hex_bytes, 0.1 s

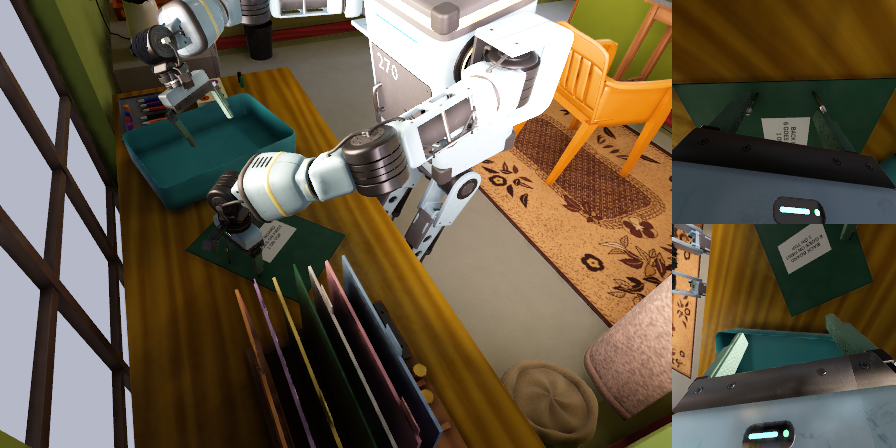R -292 576 857, 41 90 -11, -60 18 -78, 110. L -198 768 607, 0 100 1, -75 -1 66, 88. Base. Camera 813, 2 73 68, 100 -2 0

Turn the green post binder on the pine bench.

8008008008008008000007D18258017F98048A139D800800800
